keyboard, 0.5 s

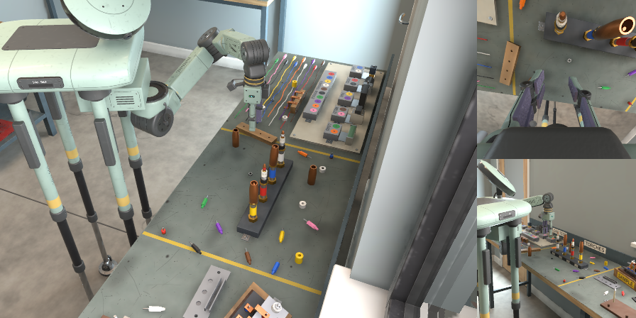R 50 810 1159, 1 100 0, -20 0 -98, 44. Base. Camera 1854, 0 64 77, 100 0 0

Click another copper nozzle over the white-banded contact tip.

> a44 f56 w84 q5
